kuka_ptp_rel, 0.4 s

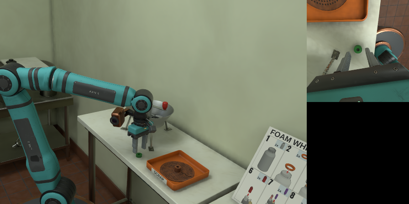R joints 21 -22 121 0 81 -142, 407 -135 41, 0 0 -100, -86 -50 0, 45. Camera 67 -1234 725, 31 88 -37, 95 -30 7

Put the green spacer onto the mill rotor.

PTP_REL {A1 0.08, A2 0.09, A3 0.73, A4 0.00, A5 -0.81, A6 -0.08}
